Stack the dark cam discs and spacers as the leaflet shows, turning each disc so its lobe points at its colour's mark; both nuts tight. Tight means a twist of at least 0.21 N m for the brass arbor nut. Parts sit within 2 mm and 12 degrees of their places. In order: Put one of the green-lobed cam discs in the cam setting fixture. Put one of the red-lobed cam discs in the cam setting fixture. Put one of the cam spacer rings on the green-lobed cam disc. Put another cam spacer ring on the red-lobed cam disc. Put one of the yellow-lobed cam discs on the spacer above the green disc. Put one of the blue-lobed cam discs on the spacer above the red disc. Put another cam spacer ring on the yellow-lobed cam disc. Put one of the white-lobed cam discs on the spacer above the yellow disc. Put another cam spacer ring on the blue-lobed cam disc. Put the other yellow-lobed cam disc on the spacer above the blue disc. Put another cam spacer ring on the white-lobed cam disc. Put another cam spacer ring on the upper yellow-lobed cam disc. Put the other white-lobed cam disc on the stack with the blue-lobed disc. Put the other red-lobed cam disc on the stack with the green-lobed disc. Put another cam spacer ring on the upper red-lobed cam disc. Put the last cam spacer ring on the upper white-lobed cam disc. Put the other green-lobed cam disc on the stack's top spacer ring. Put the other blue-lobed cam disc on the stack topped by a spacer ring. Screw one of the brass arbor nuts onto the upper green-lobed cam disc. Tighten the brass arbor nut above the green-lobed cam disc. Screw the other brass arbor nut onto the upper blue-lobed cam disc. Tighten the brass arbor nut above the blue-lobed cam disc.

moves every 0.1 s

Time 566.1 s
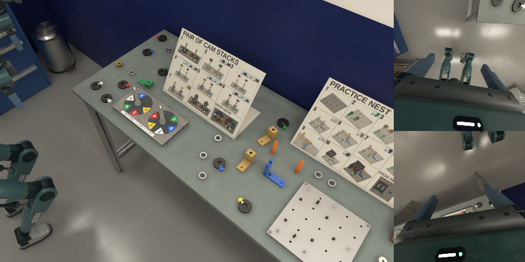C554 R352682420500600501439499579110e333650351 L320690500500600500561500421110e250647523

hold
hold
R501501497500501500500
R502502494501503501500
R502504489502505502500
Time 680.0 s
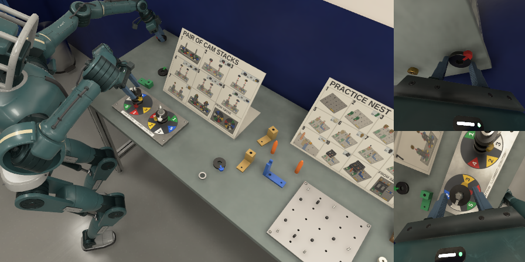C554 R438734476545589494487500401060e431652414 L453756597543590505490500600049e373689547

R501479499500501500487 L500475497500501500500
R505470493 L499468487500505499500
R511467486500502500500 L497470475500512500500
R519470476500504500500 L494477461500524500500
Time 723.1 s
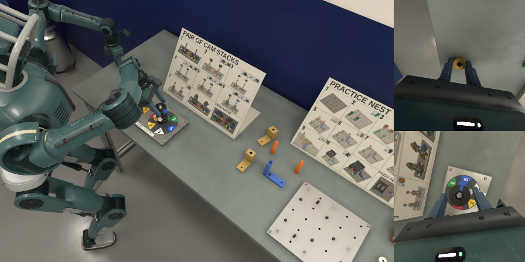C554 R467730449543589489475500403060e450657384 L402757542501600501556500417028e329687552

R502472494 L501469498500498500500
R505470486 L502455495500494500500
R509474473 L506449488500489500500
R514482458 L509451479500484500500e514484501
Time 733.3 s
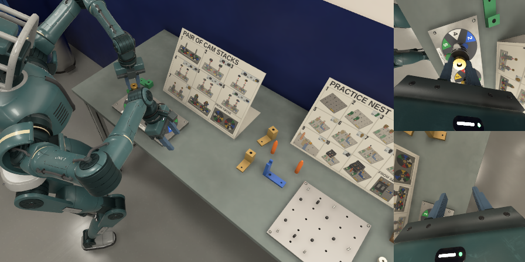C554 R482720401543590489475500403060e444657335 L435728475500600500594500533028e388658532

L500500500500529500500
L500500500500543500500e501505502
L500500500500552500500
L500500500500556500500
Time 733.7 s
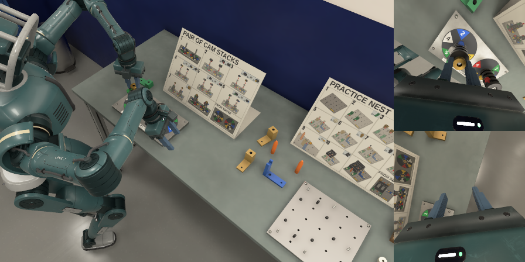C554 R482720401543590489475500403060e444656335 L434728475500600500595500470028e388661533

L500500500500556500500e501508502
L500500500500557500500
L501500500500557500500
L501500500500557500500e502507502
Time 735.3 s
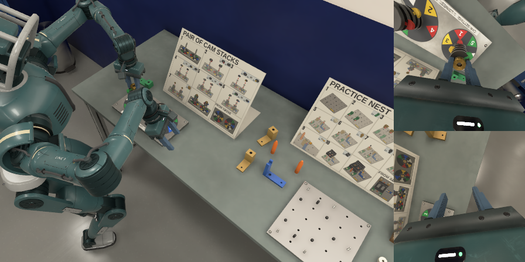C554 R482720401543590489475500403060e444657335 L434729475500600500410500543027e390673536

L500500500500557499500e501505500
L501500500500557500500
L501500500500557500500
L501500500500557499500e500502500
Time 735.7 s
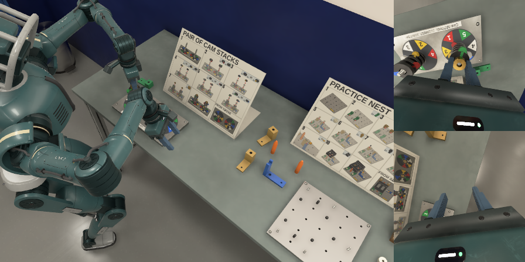C554 R482720401543590489475500403060e444657335 L434729476500600500469500595027e391676536

L501500500500557499500
L501500500500557500500
L501500500500555500500
L501500500500547499500e500501500
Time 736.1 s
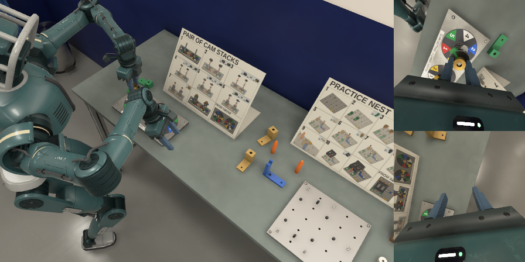C554 R482720401543590489475500403060e444657335 L434729476500600500546500589027e391678536

L501500500500537499500
L501500499500522500500
hold
hold
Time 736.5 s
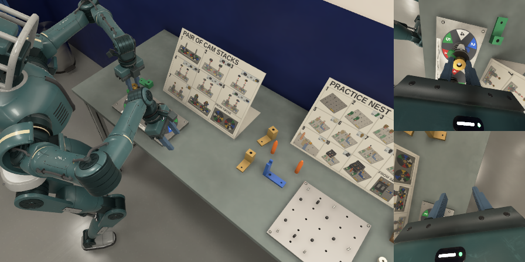C554 R482720401543590489475500403060e444657335 L434729476500600500568500573027e391678536

hold
L501500499500486499512
L501500499500471499500
L500500500500457500500
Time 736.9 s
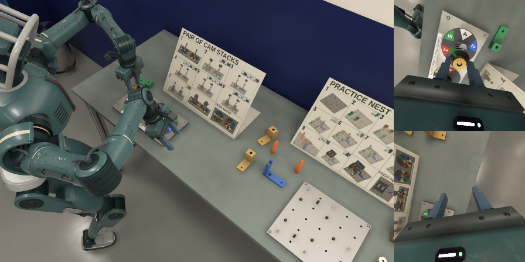C554 R482720401543590489475500403060e444657335 L435729475501600500547500589039e391677536

L499500500500448500500e499495500
L499500500500444500500
L500500500500443500500
L500500500500443500500e499494500
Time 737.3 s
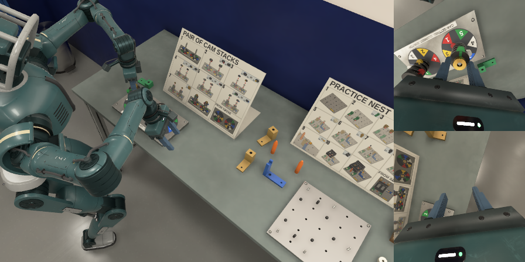C554 R482720401543590489475500403060e444657335 L435729476500600500469500595039e391676536

L500500500500443500500
L500500500500444500500
L500500500500444499500e498494500
L500500500500443499500
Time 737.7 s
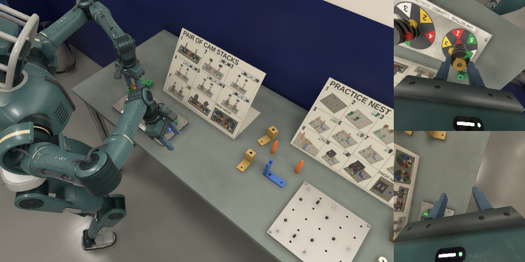C554 R482720401543590489475500403060e444657335 L435729476501600500409501542039e390674536

L500500500499443500500
L500500500499443500500e499493499
L500500500500443500500
L500500500500443500500
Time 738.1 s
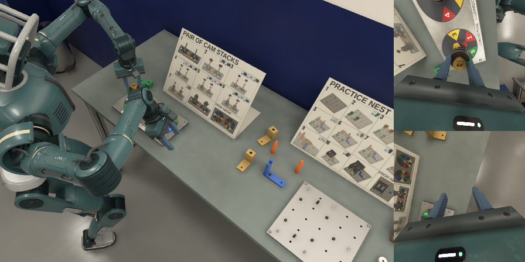C554 R482720401543590489475500403060e444657335 L434729475501600500407501462039e390671536

L500500500500443500500e499494499
L500500500500443500500
L500500500499443500500
L500500500499443500500e498492499
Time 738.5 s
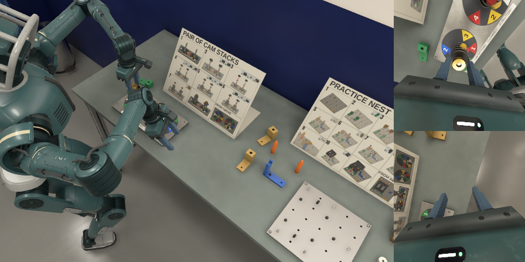C554 R482720401543590489475500403060e444657335 L435729475501600500464500407039e390669535

L500500501500443500500
L500500500500444500500
L500500500500444500500e499493498
L500500500500443500500
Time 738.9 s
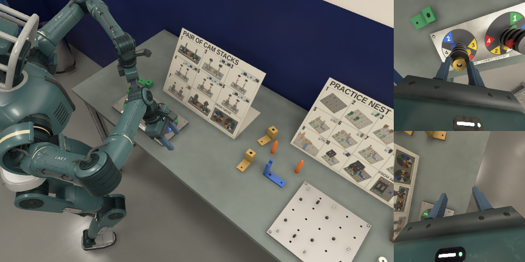C554 R482720401543590489475500403060e444657335 L435729476500600500543500410039e389666535

L500500500500443500500
L500500500499443499500e498492498
L500500500500443499500
L500500500500443500500
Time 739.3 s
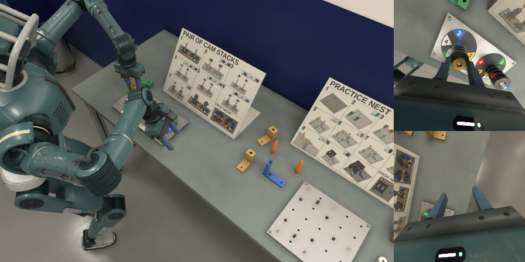C554 R482720401543590489475500403060e444657335 L435729476501600500596499470039e389662534

L500500500499445500500e498490497
L500500500499452500500
L499499500500463500480
L500500500500479500500
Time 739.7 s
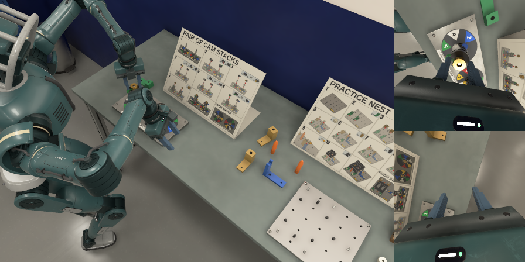C554 R482720401543590489475500403060e444657335 L434729476500600500595500532034e388659533

hold
L500500500500499500500
hold
hold
L500500500500514500500
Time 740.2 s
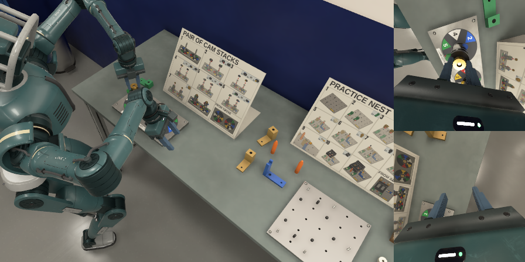C554 R482720401543590489475500403060e444657335 L434729476500600500594500533029e388659533

L500500500500529500500
L500500500500543500500e501506502
L500500500500551500500
L500500500500556500500
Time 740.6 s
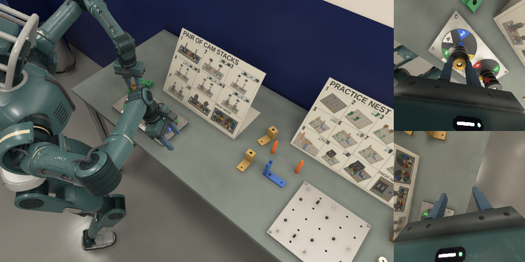C554 R482720401543590489475500403060e444657335 L434729476500600500595499470029e388661534

L500500500500557500500e501507502
L500500500500557500500
L500500500500556500500
L500500500501556500500
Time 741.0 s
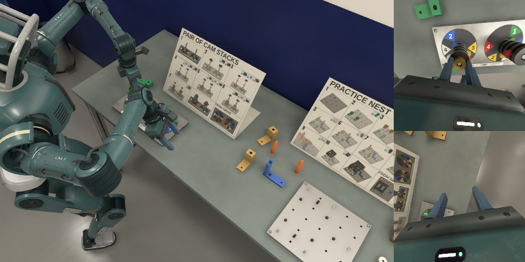C554 R482720401543590489475500403060e444657335 L435729476500600500544499410029e389665535

L500500500501557500500e502506501
L500500500500557500500
L500500500500557500500e501505501
L500500500501557500500
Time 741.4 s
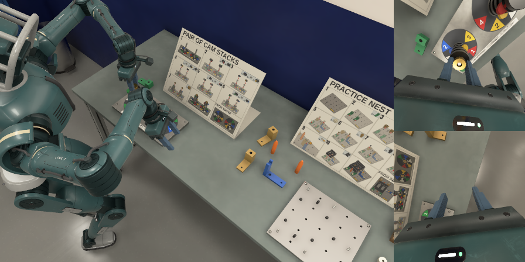C554 R482720401543590489475500403060e444657335 L435729476501600500464500407029e389668535

L500500500501557500500
L500500500501557500500e501506501
L500500500501557500500
L500500500501557500500e501503500
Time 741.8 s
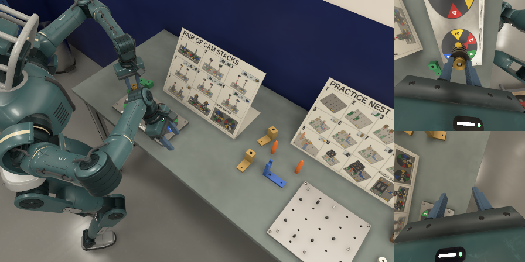C554 R482720401543590489475500403060e444657335 L434729476500600500407500463029e390671536

L500500500500557500500
L500500500500557500500
L500500500500557500500e501506501
L500500500500557500500
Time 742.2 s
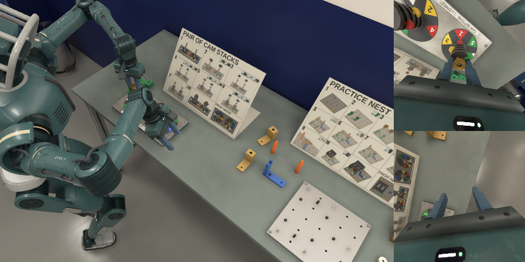C554 R482720401543590489475500403060e444657335 L434729476500600500409500542029e390673536

L500500500500557500500
L500500500500557500500e501504500
L500500500500557500500
L500500500500557500500
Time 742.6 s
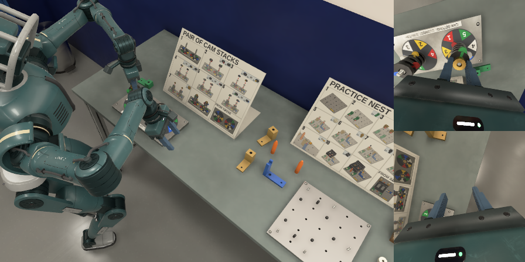C554 R482720401543590489475500403060e444657335 L434729476500600500469500595029e391676536

L500500500500557500500e501502499
L500500500500557500500
L500500500500555500500
L500500500500548500500
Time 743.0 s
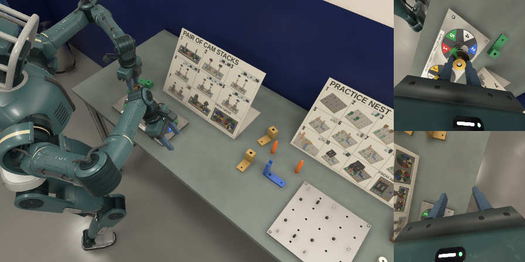C554 R482720401543590489475500403060e444657335 L434729476500600500546500589029e391677537

L500500500500538499500
L500500500500522499500
hold
hold
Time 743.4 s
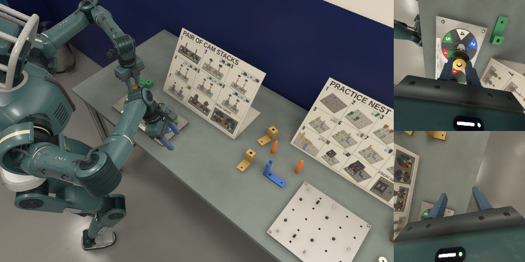C554 R482720401543590489475500403060e444657335 L434729476501600499568500573029e391679537

hold
L500500500500486500510e500495499
L500500500500471500500
L500500500500457500500
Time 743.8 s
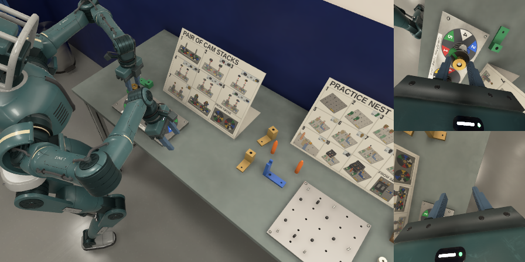C554 R482720401543590489475500403060e444657335 L434729476501600500546500589039e391678537

L500500500500449500500
L500500500500444500500e500492498
L500500499500443500500
L500500499500443500500
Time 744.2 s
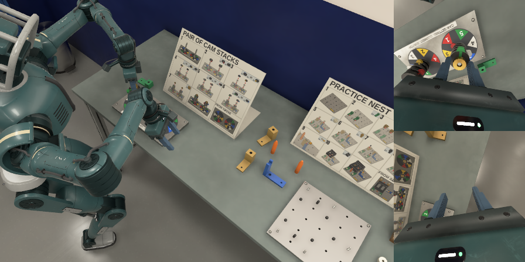C554 R482720401543590489475500403060e444657335 L434729475501600500469500595039e391676536

L500500500500443500500
L500500501500443500500e499493499
L500500500500443500500
L500500500500443500500
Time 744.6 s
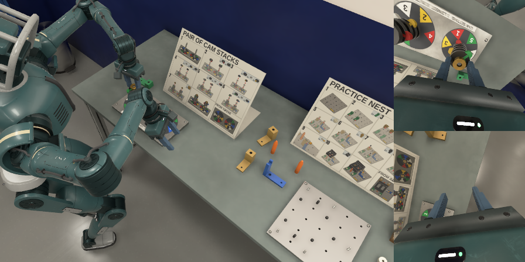C554 R482720401543590489475500403060e444657335 L434729475500600500409500542039e390673536

L500500500500443500500
L500500500500444500500e499493499
L500500500500444500500
L500500500500443500500
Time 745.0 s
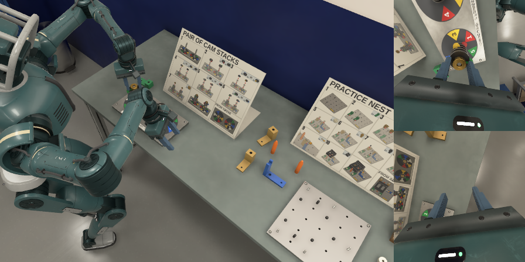C554 R482720401543590489475500403060e444657335 L434729476500600500407500463039e390671536

L500500500500443500500e499493499
L500500500500443499500
L500500500500443499500
L500500500499443500500e499493498
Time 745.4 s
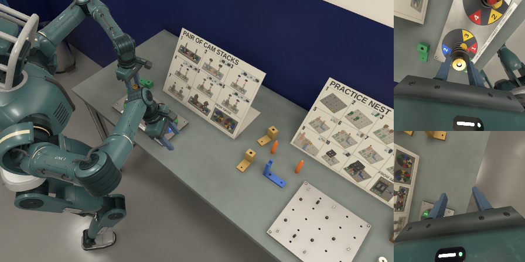C554 R482720401543590489475500403060e444657335 L434729476501600500464501407039e390669535

L500500500499443500500
L500499500500443500500
L500500500500444500500
L500500500500444500500e499492498
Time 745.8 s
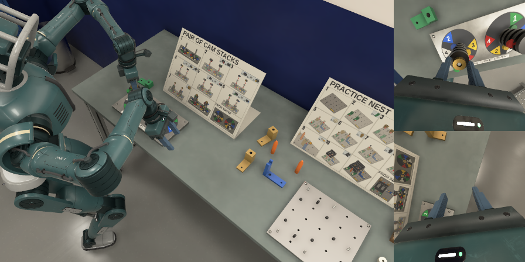C554 R482720401543590489475500403060e444657335 L435729476501600500543500410039e389666535

L500500500499443500500
L500500500500443500500e498490498
L500500500500443500500
L500500500500443499500
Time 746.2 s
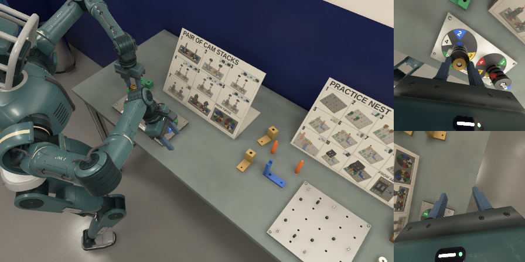C554 R482720401543590489475500403060e444657335 L435729475500600500596500470039e389663534

L500500500500445499500e498491497
L500500500500452500500
L500500500500463500480
L500500500500479500500
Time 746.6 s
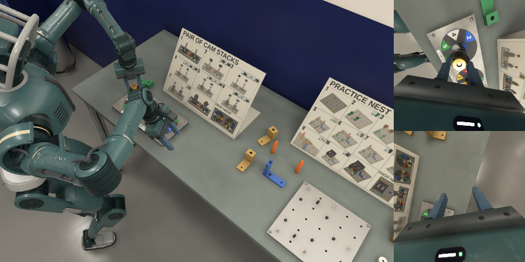C554 R482720401543590489475500403060e444657335 L435729476500600500595499532032e388660533

L500500500500492500500
hold
hold
hold
L500500500500514500500
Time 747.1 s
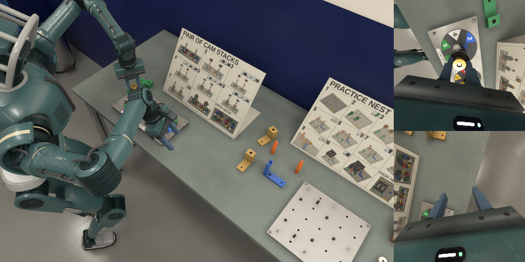C554 R482720401543590489475500403060e444657335 L434729476500600500594500535028e388660533

L500500500500529500500e500503502
L500500500500543500500
L500500500500552500500
L500500500500556500500e501508503
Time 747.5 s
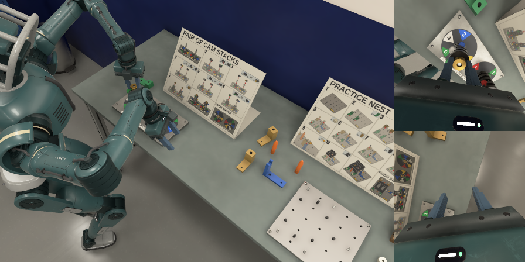C554 R482720401543590489475500403060e444657335 L434729476501600500598499480028e389662534

L500500500500557500500
L500500500500557500500
L500500500500557500500e501507501
L500500500500557500500
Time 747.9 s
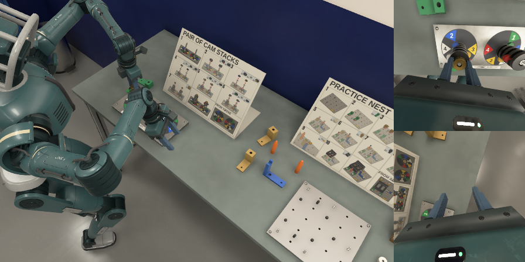C554 R482720401543590489475500403060e444657335 L435729476501600500552499415028e389665535

L500500500501557500500
L500500500501557500500e502506501
L500500500501557500500
L500500500501557500500
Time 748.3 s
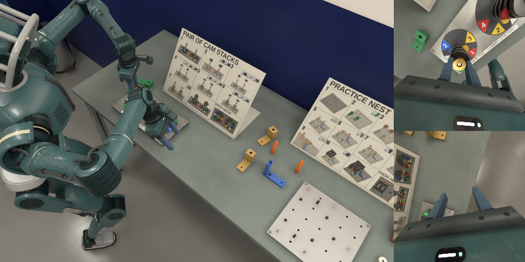C554 R482720401543590489475500403060e444657335 L435729476501600499473499404028e389669536

L500500500501557500500e502505500
L500500500501557500500
L500500500501557500500
L500500500501557500500e501506501
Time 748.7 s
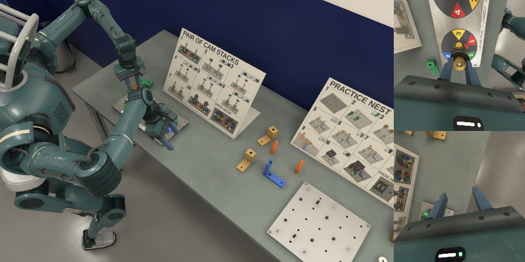C554 R482720401543590489475500403060e444657335 L434729476500600500411500454028e390672536

L500500500501557500500
L500500500500557500500e501504500
L500500500500557500500
L500500500500557500500
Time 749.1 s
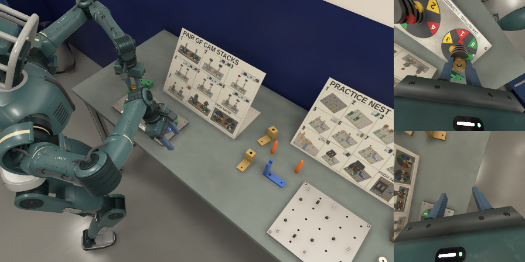C554 R482720401543590489475500403060e444657335 L434729476500600500406500534028e390674536

L500500500500557500500e500504501
L500500500500557500500
L500500500500557500500
L500500500500557500500e501504500
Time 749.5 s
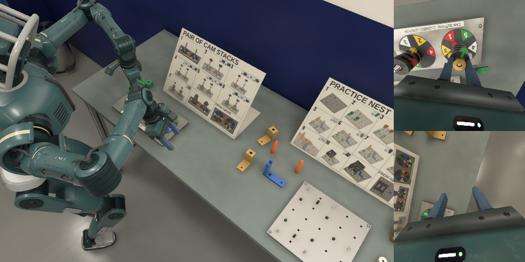C554 R482720401543590489475500403060e444657335 L434729476500600500460500592028e391676536

L500500500500557500500
L500500500500557500500
L500500500500556500500e501502499
L500500500500548500500
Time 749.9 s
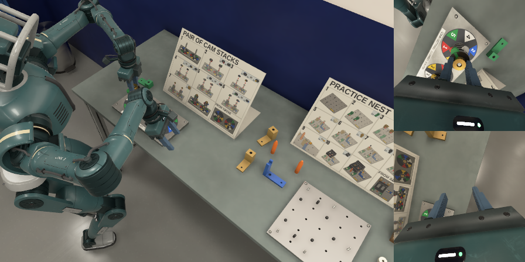C554 R482720401543590489475500403060e444657335 L434730476500600500540500592028e391678537

L500500500500537500500
L500500500500521500500
L500500500500508500500
hold
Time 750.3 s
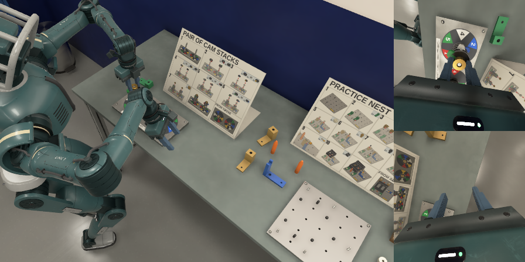C554 R482720401543590489475500403060e444657335 L434730476500600500569500573028e391678537

hold
L500499500500486500510
L500500500500471500500
L500500500500456500500
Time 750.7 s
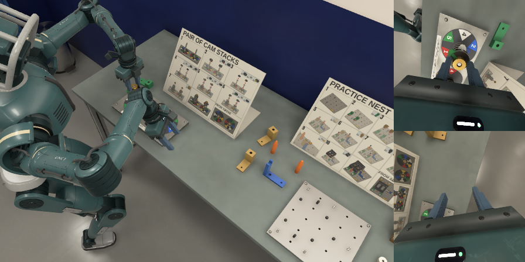C554 R482720401543590489475500403060e444657335 L434729476500600500553500585038e391678537

L500500500500447500500e500495499
L500500500500443500500
L500500499500442500500e499494500
L500500500500442500500
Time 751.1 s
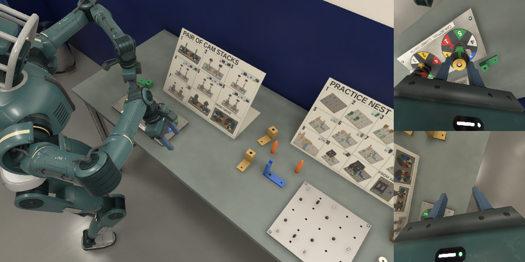C554 R482720401543590489475500403060e444657335 L434730476500600500477500597038e391676537

L500499500500442500500e499492499
L500500500500442500500
L500500500500442500500
L500500500500442500500
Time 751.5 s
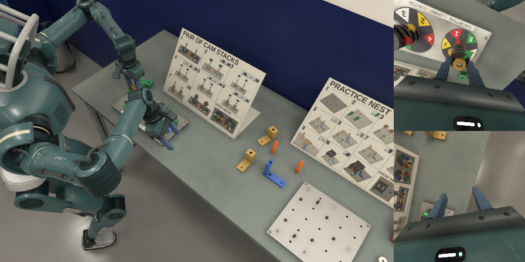C554 R482720401543590489475500403060e444657335 L434729476500600500413500549038e390674536

L500500500500442500500e499493499
L500500500500442500500
L500500500500442500500
L500500500500442500500e499493499
